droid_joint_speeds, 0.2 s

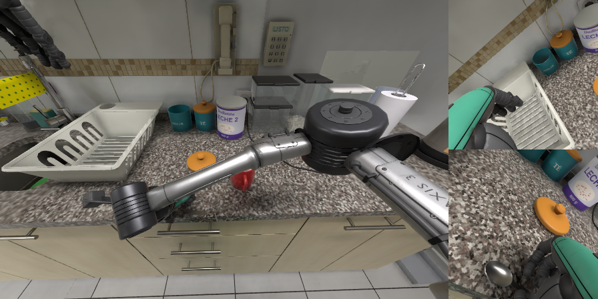R joints 101 -2 -103 107 -123 96 -60, 372 125 904, 1 -1 -100, 99 -16 1, 9, tips 18 30 106, 18 64 107, 6 44 74, -10 40 66, -22 39 60. L joints 149 72 -93 112 98 -98 40, 409 292 1258, 0 0 -100, -100 0 0, 96, tips 15 12 123, 21 -106 124, 4 -106 125, -13 -107 122, -28 -104 102. Torso joints 244. Camera 145 -2 1307, 77 -2 -63, -3 -100 0

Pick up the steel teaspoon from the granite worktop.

[-0.02, 0.01, -0.03, 0.01, -0.02, -0.02, 0.01, 0.90, 0.000, 0.000, 0.000, 0.000, 0.000, 0.000, 0.000, 0.000, 0.000, 0.000, 0.000, 0.000, 0.000, 0.000, 0.000, 0.00, 0.00, 0.00, 0.00, 0.00, 0.00, 0.00, 0.00, 0.000, 0.000, 0.000, 0.000, 0.000, 0.000, 0.000, 0.000, 0.000, 0.000, 0.000, 0.000, 0.000, 0.000, 0.000, 0.000]
